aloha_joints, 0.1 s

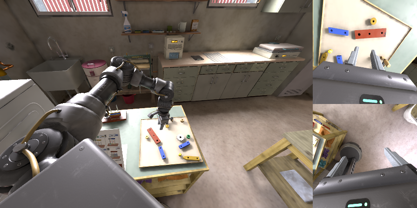R joints -26 134 18 109 -61 31 135, 450 -468 1203, 0 0 -100, 0 -100 0, 110. L joints 94 32 -118 97 -70 2 114, 506 287 948, -8 7 -99, 64 76 0, 35. Torso joints 842. Base. Head 35 41. Camera 119 48 1546, 61 43 -66, 57 -82 0
[1.632, 0.566, -2.052, 1.691, -1.214, 0.037, 1.982, 0.32, -0.462, 2.347, 0.319, 1.905, -1.062, 0.546, 2.360, 1.00, 0.842, 0.000, 0.000, 0.000, 0.611, 0.724]

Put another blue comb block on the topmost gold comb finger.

[1.568, 0.459, -2.007, 1.623, -1.192, 0.006, 2.091, 0.32, -0.462, 2.347, 0.318, 1.905, -1.062, 0.546, 2.359, 1.00, 0.842, 0.000, 0.000, 0.000, 0.611, 0.724]
